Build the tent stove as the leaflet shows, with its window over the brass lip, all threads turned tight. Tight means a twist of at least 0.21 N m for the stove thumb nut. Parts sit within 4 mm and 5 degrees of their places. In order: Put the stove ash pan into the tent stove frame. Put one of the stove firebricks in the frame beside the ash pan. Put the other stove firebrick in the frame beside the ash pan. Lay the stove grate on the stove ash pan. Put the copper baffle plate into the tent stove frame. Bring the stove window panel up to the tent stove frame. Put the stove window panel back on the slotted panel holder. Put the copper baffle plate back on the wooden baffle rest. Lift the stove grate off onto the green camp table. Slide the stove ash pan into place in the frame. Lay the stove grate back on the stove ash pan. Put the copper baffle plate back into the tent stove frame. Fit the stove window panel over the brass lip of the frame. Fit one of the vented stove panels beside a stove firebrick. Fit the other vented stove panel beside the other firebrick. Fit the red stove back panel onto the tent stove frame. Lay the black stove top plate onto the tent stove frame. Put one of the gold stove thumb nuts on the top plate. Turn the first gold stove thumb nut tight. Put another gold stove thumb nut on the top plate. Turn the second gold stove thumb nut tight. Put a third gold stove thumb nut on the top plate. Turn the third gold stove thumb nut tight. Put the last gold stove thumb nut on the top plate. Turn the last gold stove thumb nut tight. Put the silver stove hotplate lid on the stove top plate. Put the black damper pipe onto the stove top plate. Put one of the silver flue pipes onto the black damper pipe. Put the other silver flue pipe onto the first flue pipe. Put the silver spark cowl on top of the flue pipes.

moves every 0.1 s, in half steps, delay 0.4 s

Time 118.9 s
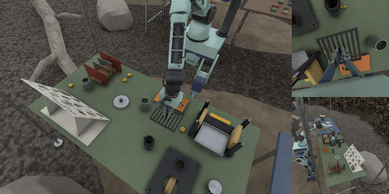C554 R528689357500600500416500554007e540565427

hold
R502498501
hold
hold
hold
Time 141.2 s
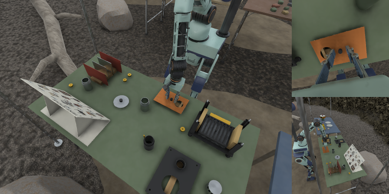C554 R542707398499600500416500554044e544557433

hold
hold
hold
hold
hold
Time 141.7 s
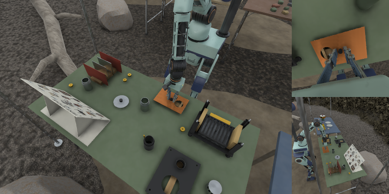C554 R542707398500600499416500554020e543557433

R500490500
R500476500
R502454496
R506434492
R515416483
R526406471
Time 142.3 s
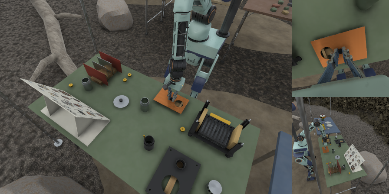C554 R542706398500600499416500554015e543556433

R536400460
R542396454e536462535
R546400450e536470526
R550406443500500500500e536478512
R562426433e531492492
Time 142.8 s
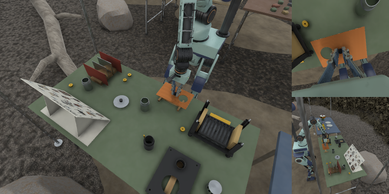C554 R546686394500600499416500554015e548545444

R573450421e524508467
R581472414
R583484410
R583488410
R581490409
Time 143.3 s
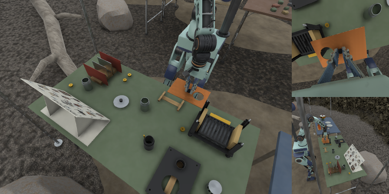C554 R561662378500600500416500554015e558538449

R580492411
R578492414
R566504429
R546526450e518546453
R524538472
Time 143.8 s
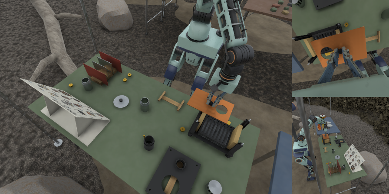C554 R583659354499600500416499554015e565547432

R508534489
R501520498
R499508502
hold
hold
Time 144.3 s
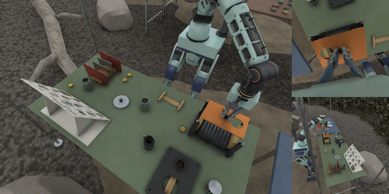C554 R597665340500600500416500554015e572559417

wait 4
R500500500502500501500
R499506502
R499512502
R499516502
R500520500
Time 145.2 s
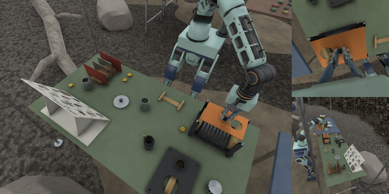C554 R597667340500600499416500554015e572560416

R500522500
R500520500
R500518500
R502520501
R499520502
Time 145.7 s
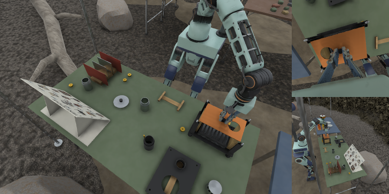C554 R596672340499600500416499554015e572562415

R499520502
R500516500
R500508500
hold
hold
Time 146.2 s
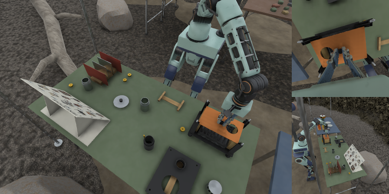C554 R596678340499600500416499554015e572565413

R500502500500500500514
hold
hold
hold
R499490502
R500474500
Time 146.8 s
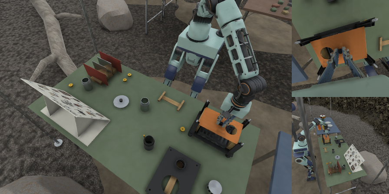C554 R596680340499600500416500554017e572566412

R495452504
R485436512
R463442533500506500500
R436466559502514501500e463448553
R414488575502518501500
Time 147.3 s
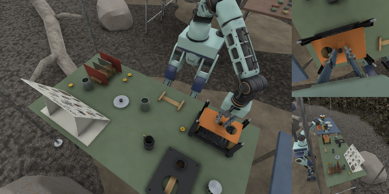C554 R596678340499600500416500554029e572565413

R403498583500522500500
R400502588500524500500
R400502588500526500500
R402502584503526499500
R399500585503528499500
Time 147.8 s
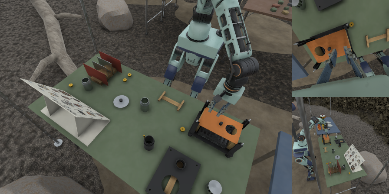C554 R583667351499600500421499561029e565553425

R401500586502530501500e476476560
R401502586502530501500
R402502584502530501500
R402502584502532501500
R401502586500532500500
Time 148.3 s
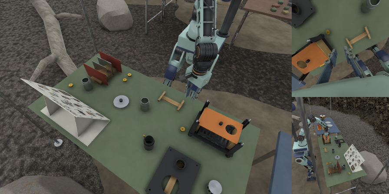C554 R556667374500600499438500578029e558542443

R402502584500532500500
R399500585502534501500
R402500584502534501500
R402502584502532501500e473504535
R400502583502532501500e468506535
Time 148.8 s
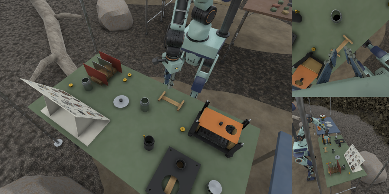C554 R529668398500600499463500593029e552537457

R402502584502532501500
R399502585499532502500
R402502584499532502500
R401502586502530501500
R402502584502530501500
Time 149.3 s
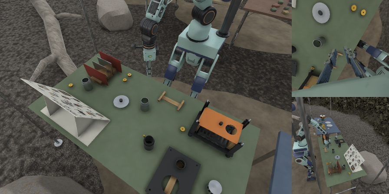C554 R502668421500600500494500600029e545537467

R400502583500530500500
R399502585499528502500e451532533
R399504585501526503500e451536533
R401502586502524501500e450542531
R404502581502522501500
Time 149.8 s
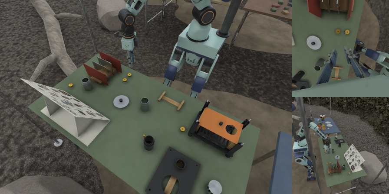C554 R475668444500600500523500597029e535542474

R411502576501518503500
R427502563499514502500
R444502547499512502500
R460502533501508503500
R477500518
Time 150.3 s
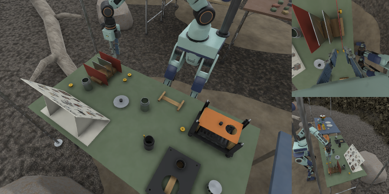C554 R448669467501600500546500589029e521553482

R492498507
hold
R501500498500500500500
R501500498
hold
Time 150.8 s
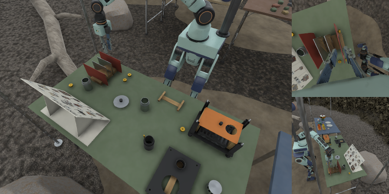C554 R434669479500600500554500584029e513562486

hold
R500510500500502500500
R503522499
R503536499500502500500
R500544500
R500550500
